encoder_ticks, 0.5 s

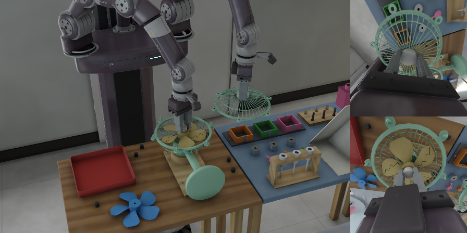R joints -39 36 43 64 0 37 -163, 405 94 890, 0 -1 -100, -38 93 -1, 26. L joints 23 29 13 114 0 25 -143, 384 328 967, -1 -1 -100, 87 -49 0, 42. Torso joints 764. Base. Camera 1607 -294 1792, -79 24 -56, 30 95 -3
1600,2457,2541,2778,2043,2466,199,26,2312,2373,2196,3341,2050,2334,422,42,764,0,0,2048

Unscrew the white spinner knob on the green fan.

1603,2461,2535,2779,2047,2469,565,38,2312,2373,2196,3342,2050,2334,422,32,764,0,0,2048
